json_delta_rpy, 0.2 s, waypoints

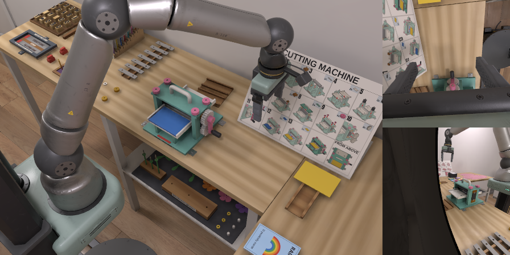R 485 -326 285, 6 0 -100, -100 1 -6, 94. Camera -168 -634 981, 50 45 -74, 63 -78 -5

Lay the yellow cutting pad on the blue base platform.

{"arm": {"position": {"x": 18.7, "y": -54.0, "z": -23.7}, "rotation": {"roll": -0.5, "pitch": 1.3, "yaw": -0.5}}}
